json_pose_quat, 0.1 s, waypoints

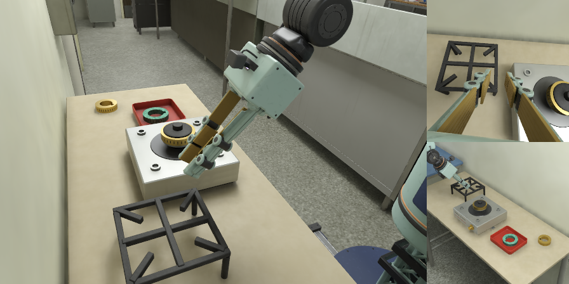R 720 -191 163, 61 -7 -79, -10 -100 1, 35. Base. Camera 880 247 514, -35 -76 -55, -92 39 5
{"arm": {"position": [0.720, -0.191, 0.163], "rotation": [0.022, 0.946, -0.044, 0.322], "gripper": 0.035}, "base": [0.000, 0.000, 0.000]}

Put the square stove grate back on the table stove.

{"arm": {"position": [0.729, -0.147, 0.142], "rotation": [0.020, 0.944, -0.058, 0.324], "gripper": 0.030}, "base": [0.000, 0.001, 0.000]}
